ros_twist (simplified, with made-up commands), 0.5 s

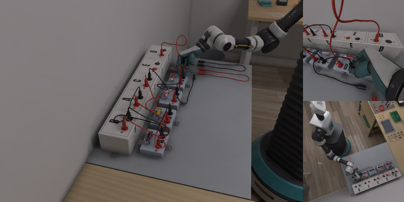R 630 -386 869, 51 40 -76, 63 -78 1, 4, tips 17 34 124, 17 59 126, 6 45 62, -10 43 56, -22 41 51. Base. Camera 1333 447 1576, -42 -66 -63, -84 55 -2

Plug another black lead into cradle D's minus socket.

twist: {linear: {x: 0.001, y: 0.002, z: 0.044}, angular: {x: 0.00, y: 0.00, z: 0.00}}
gripper: {position: 0.012}
thumb: {thumb_x: -0.004, thumb_y: -0.010, thumb_z: 0.000}
index: {index_x: -0.004, index_y: 0.010, index_z: -0.002}
middle: {middle_x: 0.000, middle_y: -0.005, middle_z: 0.017}
ring: {ring_x: 0.000, ring_y: -0.005, ring_z: 0.017}
little: {little_x: 0.000, little_y: -0.005, little_z: 0.012}
cmd_vel: {linear: {x: 0.000, y: 0.000}, angular: {z: 0.000}}
